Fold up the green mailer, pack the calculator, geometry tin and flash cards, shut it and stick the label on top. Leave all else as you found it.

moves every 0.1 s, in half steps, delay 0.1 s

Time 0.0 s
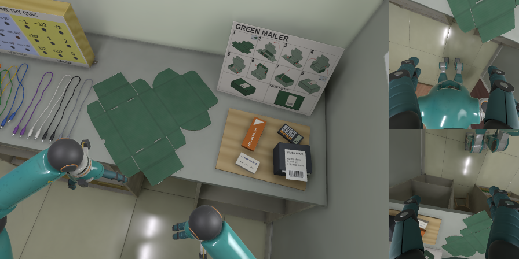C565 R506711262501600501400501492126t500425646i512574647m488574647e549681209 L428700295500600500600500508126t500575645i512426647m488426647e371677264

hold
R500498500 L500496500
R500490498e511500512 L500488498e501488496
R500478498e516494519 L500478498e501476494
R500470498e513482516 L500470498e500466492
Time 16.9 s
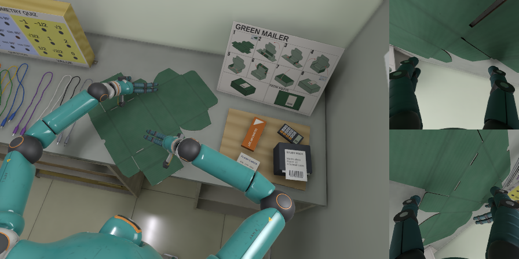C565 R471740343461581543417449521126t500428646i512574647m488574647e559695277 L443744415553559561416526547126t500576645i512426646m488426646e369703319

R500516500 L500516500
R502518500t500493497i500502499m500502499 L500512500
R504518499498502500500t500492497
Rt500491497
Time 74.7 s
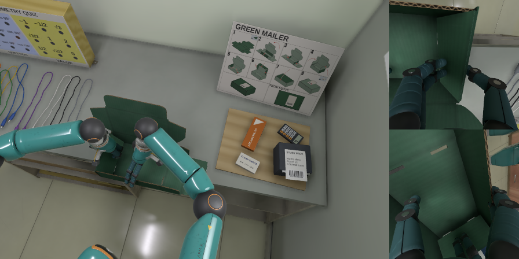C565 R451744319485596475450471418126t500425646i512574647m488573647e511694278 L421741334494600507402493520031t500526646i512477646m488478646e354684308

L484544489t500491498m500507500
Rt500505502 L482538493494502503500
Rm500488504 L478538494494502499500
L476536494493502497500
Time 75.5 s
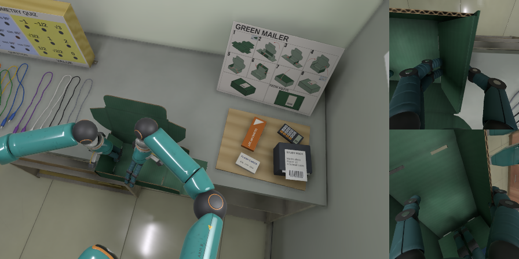C565 R451745319485596475450471418126t500425646i512574647m488573647e511695278 L419745332506600504402505520036t500524645i512471647m488471647e346687305

L479532496
Ri500501500 L481540496
Rm500489504 L481550496
Rm500489503 L480550494
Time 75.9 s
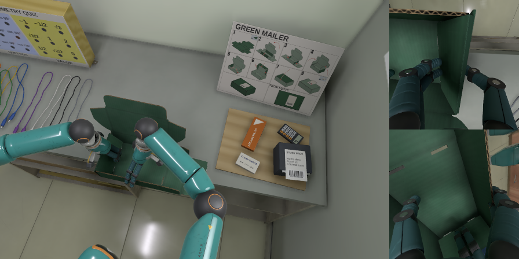C565 R451744319485596475450471418126t500425645i512575647m488573647e511694278 L419745332508600503402507520035t500522645i512470647m488471647e345688304

Ri500499500
hold
hold
R509510502503504504500t500501500i500503499m500493502 L489528498500500512500
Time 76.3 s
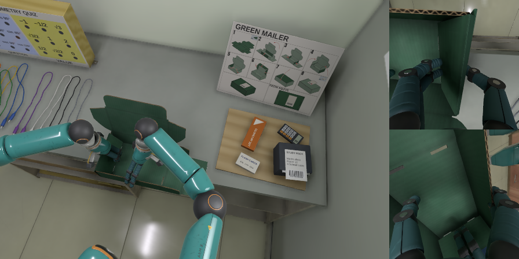C565 R451745319485596475450471418126t500424645i512574647m488573647e511695278 L419746332509600503402508520035t500523645i512471646m488471646e345688304

R513500502514506508500m500494502 L500512502503500514500
R513488504518506511500i500502499m500494502 L500510502
R517480503522504510500t500497499i500501499m500495502 L496512503
R533482500526506509500t500496498i500502499m500497501
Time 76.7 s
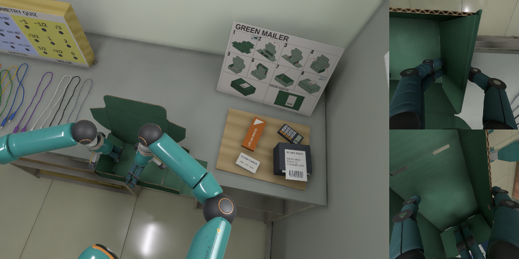C565 R453743319479597487450478416126t500425645i512576646m488574646e518696275 L420745332505600505402504520035t500526646i512473647m488474647e347688305

R550486494529508511500i500501499
R561488490531508510500t500496498i500503498m500500499
R567490487531508510500t500499500i500500499m500498501
R567490487533506510500t500495497i500504497m500503497
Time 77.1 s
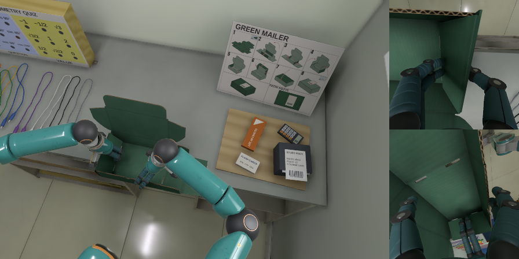C565 R463739318472595511447494416126t500421643i512578644m488576645e534697265 L420745333504600505402503520035t500526646i512474647m488474647e347687305

R565490489531504510500t500501500i500500501m500499500
R560492492529502513500t500494496i500507496m500507495
R555494497527500515500t500497498i500503498m500504498
R544500506524492520500t500489492i500510492m500512491
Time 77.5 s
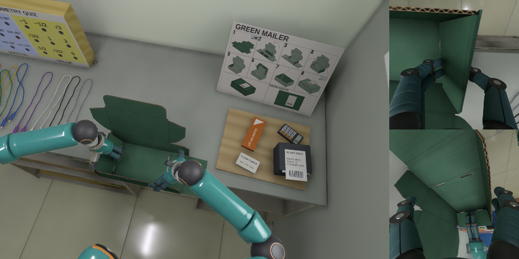C565 R476736317464587533444508417126t500417641i512582642m488582641e550698248 L420745333504600505402503520035t500526646i512474647m488474647e347687305

R532504516521484524500t500498499i500502499m500503498
R515508526515480526500t500491494i500509494m500510493 L494514501t500492498i500507499m500507499
R504510530513480526500t500495496i500506495m500506495
R490512524507478527500t500489491i500512491m500512492
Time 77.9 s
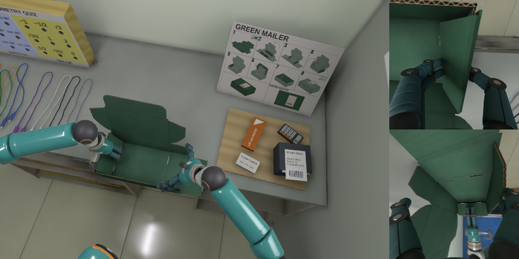C565 R481736320445574538453510412126t500409635i512593635m488592635e556702236 L420745333504600505402503520035t500526646i512474647m488474647e347687305

R481510516501478526500t500496496i500505496m500504498
R471508508496480521500t500498498i500504497
R468508504491482516500 L494512501t500494498i500505499m500505499
R472508503488486511500t500506504i500496503m500495503 L494506501t500498500i500502500m500502500
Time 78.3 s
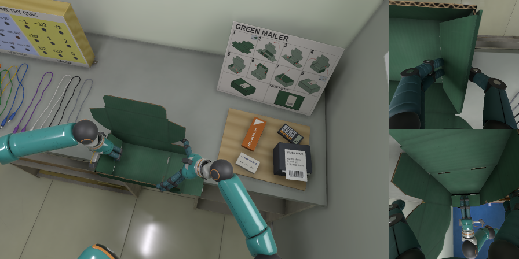C565 R476737322427563527466502406126t500403630i512598632m488597632e552709237 L420745333504600505402503520035t500526646i512474647m488474647e347687305

R480508502487492507500t500513508i500490506m500490506 L494498501t500501500i500499500m500499500
R487502498489496504500t500519511i500484510m500485509 L494492501t500502500i500498500m500498500
R495498495490500502500t500518509i500485509m500486508 L498488498t500502500i500498500m500498500
R496498493494502501500t500518508i500485508m500487507 L500490498
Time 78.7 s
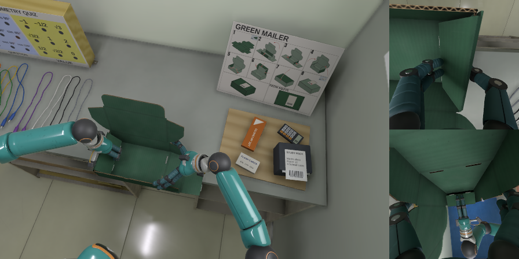C565 R473737322423561518472493404126t500416638i512590637m488585639e548711242 L419743333503600505402502520041t500530646i512472647m488472647e347687306

R498500492m500491504e507494496 Lt500499499i500499500m500499500
Rt500517507i500482507m500485505
Rt500515507m500488505 Lt500497499
Rt500508504i500488506m500496502
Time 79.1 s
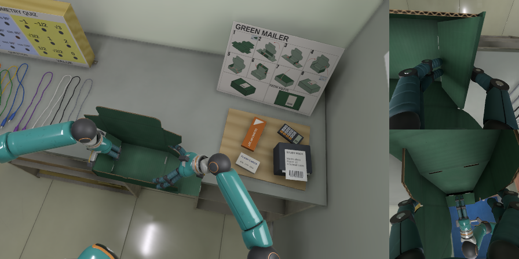C565 R473737321423561518471491405126t500426644i512584640m488570646e550709242 L419742333503600505402502520044t500532646i512471647m488471647e347686306

Rt500503503m500502501 Lt500496499
Rt500501501i500491505m500505499 Lt500495499
Rt500498500i500493504m500507498 L500508500500500502500
Rt500498499i500494503m500506498 L498518498501498506500
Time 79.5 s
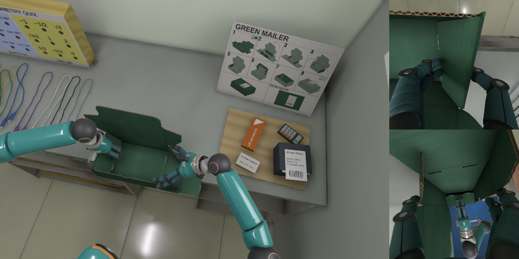C565 R473736321423561518471491405126t500425645i512582642m488571647e550709242 L419742333503600505402502520044t500532646i512471647m488471647e347686306

Rt500498499i500495503m500505498 L495526495502498508500t500494498i500503499m500504499
Ri500496502m500504498 L495528493502498510500t500485496i500511498m500512497
L493524493502500508500t500476492i500519495m500520494
Ri500497501 L491516494t500475491i500519494m500519494
